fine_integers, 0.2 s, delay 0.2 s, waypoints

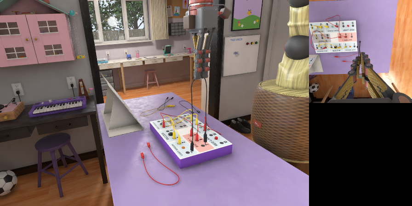R 607 273 368, 0 0 -100, -24 97 0, 2. Base. Camera 799 846 490, -8 -94 -34, -99 10 -6
60659,27327,36843,-3812,31147,-9,198,0,0,0

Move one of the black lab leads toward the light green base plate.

60137,28382,31073,-4863,30965,-39,0,3,73,0
